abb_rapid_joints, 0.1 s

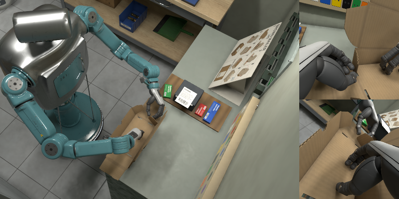R joints 71 21 -49 71 80 -79 -48, 587 -87 868, 3 -1 -100, 12 99 0, 46, tips 15 16 124, 22 76 125, 4 78 125. L joints 35 18 -18 98 53 -58 40, 585 73 880, 1 -82 -57, -100 0 0, 7, tips 17 -42 119, 21 -63 123, 4 -64 123. Torso joints 237. Base. Camera 815 -506 2209, -19 43 -88, 85 52 8
T_ROB_R: MoveAbsJ [71.1,21.2,-49.3,71.1,79.5,-78.7,-48.0], vmax, fine, tool0;
T_ROB_R: g_MoveTo 45.6;
T_ROB_R: Set_thumb [14.8,16.4,124.2];
T_ROB_R: Set_index [21.8,76.3,125.3];
T_ROB_R: Set_middle [3.9,77.7,125.1];
T_ROB_L: MoveAbsJ [35.2,18.1,-18.0,98.5,52.7,-58.0,39.8], vmax, fine, tool0;
T_ROB_L: g_MoveTo 6.9;
T_ROB_L: Set_thumb [17.0,-41.6,119.1];
T_ROB_L: Set_index [20.6,-63.0,122.9];
T_ROB_L: Set_middle [4.0,-64.0,122.8];
Set_torso [237.0];
Set_base [0.0,0.0,0.0];

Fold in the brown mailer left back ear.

T_ROB_R: MoveAbsJ [70.7,21.1,-50.6,70.6,78.2,-79.1,-48.2], vmax, fine, tool0;
T_ROB_R: g_MoveTo 42.7;
T_ROB_R: Set_thumb [14.8,16.6,124.2];
T_ROB_R: Set_index [23.0,70.9,125.3];
T_ROB_R: Set_middle [3.9,77.2,125.4];
T_ROB_L: MoveAbsJ [35.5,18.0,-18.0,98.3,52.7,-58.1,39.8], vmax, fine, tool0;
T_ROB_L: g_MoveTo 40.1;
T_ROB_L: Set_thumb [15.0,-18.8,124.2];
T_ROB_L: Set_index [21.6,-77.0,125.9];
T_ROB_L: Set_middle [4.1,-73.0,125.2];
Set_base [0.0,0.1,0.0];
